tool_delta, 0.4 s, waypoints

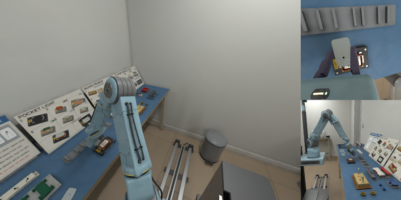R -366 616 514, -35 83 43, 38 -29 88, 44. Base. Camera 691, 0 52 85, 100 0 0

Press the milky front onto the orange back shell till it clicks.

R492506499536519449490 B500500500
